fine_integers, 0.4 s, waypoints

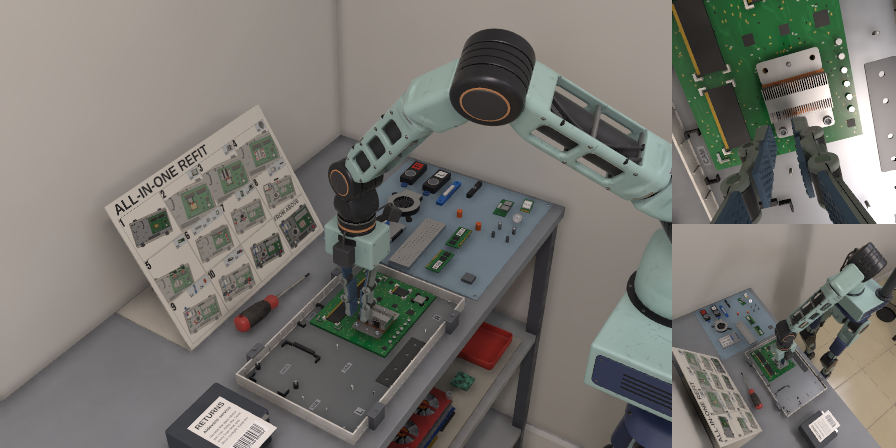R 522 114 65, 0 0 -100, -100 -2 0, 18. Base. Camera -115 1019 1077, 48 -64 -60, -81 -58 -3
52153,11414,6502,22419,-21984,-29,1810,0,0,0

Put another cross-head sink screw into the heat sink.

48321,-4409,7807,22383,-21968,2,1811,-10,-6,0
